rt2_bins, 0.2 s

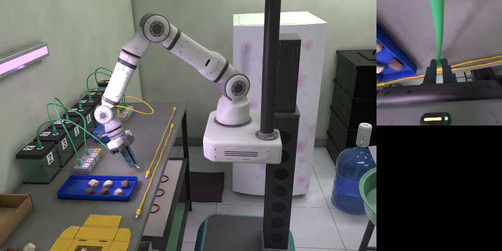R 445 250 842, -40 9 -91, -19 -98 -1, 11. Base. Camera 7 1367 1518, 17 -90 -41, -99 -16 -5

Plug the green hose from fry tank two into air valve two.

0 143 128 135 123 102 122 254 128 128 128
